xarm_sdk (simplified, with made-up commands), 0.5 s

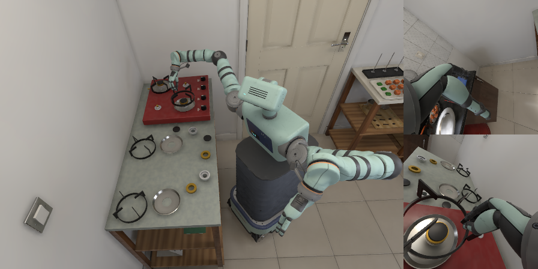R 287 -649 197, -1 20 -98, 92 38 7, 0, tips 13 34 104, 19 45 105, 5 44 104. L 399 426 384, 0 0 -100, -97 -25 0, 81, tips 13 10 103, 18 -89 104, 3 -90 105. Base. Camera 723 579 1118, -29 -62 -73, -85 51 -9
right.set_servo_cartesian([287.3, -648.9, 196.7, 176.1, -11.0, 112.9])
right.set_gripper_position(0)
right.move_thumb(13.1, 34.4, 103.7)
right.move_index(19.5, 44.8, 104.9)
right.move_middle(5.1, 43.6, 104.3)
left.set_servo_cartesian([399.4, 426.0, 384.5, -179.9, 0.2, -75.2])
left.set_gripper_position(850)
left.move_thumb(12.7, 10.3, 103.3)
left.move_index(17.8, -89.0, 104.3)
left.move_middle(3.5, -89.5, 105.2)
base.move(0.0, 0.0, 0.0)

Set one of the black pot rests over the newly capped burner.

right.set_servo_cartesian([275.7, -665.5, 155.7, 176.5, -11.9, 107.3])
right.move_thumb(19.5, 75.4, 72.8)
right.move_index(15.0, 23.9, 92.6)
right.move_middle(3.2, 23.4, 91.1)
left.set_servo_cartesian([399.5, 425.7, 385.2, -179.9, 0.2, -75.2])
base.move(0.1, 0.0, 0.0)
